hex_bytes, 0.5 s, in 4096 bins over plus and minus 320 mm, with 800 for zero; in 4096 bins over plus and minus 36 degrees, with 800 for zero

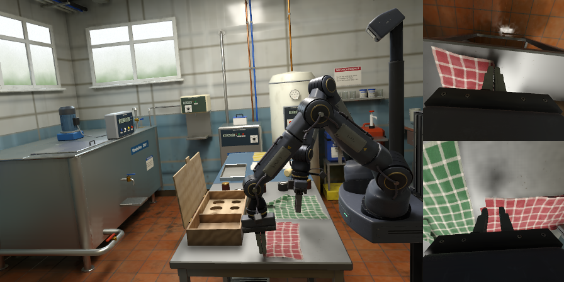R 307 500 1317, -13 99 -5, -14 -7 -99, 23. L 130 552 1095, 8 100 -1, -98 8 16, 2. Base. Camera 1433, -1 15 99, 100 8 0

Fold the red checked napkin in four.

7F381C84A8CF72D828CB6800800800800800800FFF800800800
